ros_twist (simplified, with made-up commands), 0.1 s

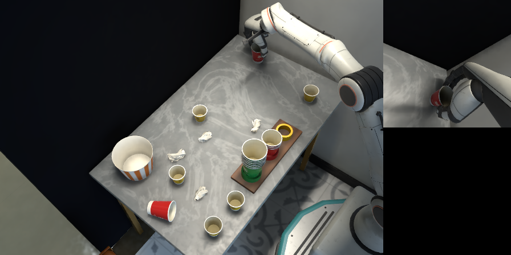R 790 -342 79, -8 -19 -98, 90 -43 1, 59, tips 21 24 177, 33 104 178, 9 104 178, -14 57 94, -30 56 85. Base. Camera 178 628 1152, 42 -38 -82, -74 -67 -7

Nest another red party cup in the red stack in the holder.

twist: {linear: {x: -0.025, y: 0.026, z: 0.010}, angular: {x: 0.00, y: 0.00, z: 0.00}}
gripper: {position: 0.042}
thumb: {thumb_x: 0.000, thumb_y: 0.012, thumb_z: 0.002}
index: {index_x: 0.000, index_y: -0.016, index_z: 0.000}
middle: {middle_x: 0.000, middle_y: -0.012, middle_z: 0.002}
ring: {ring_x: 0.000, ring_y: 0.000, ring_z: -0.010}
little: {little_x: 0.000, little_y: 0.000, little_z: 0.000}
cmd_vel: {linear: {x: 0.000, y: 0.000}, angular: {z: 0.00}}
